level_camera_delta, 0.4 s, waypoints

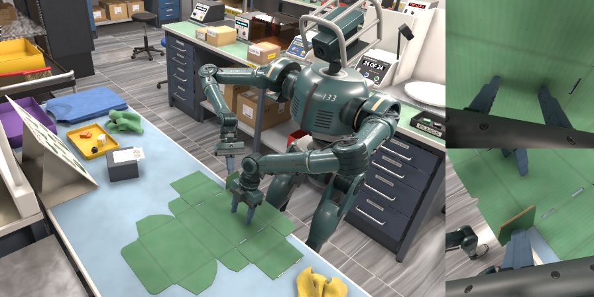R 64 824 1049, 10 78 -61, -96 -9 -27, 0. L 95 859 866, -14 98 -11, 64 0 -77, 60. Base. Camera 1726, 2 56 83, 100 -4 0

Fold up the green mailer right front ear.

R530525460514524475501 L500506500501500500500 B500500500
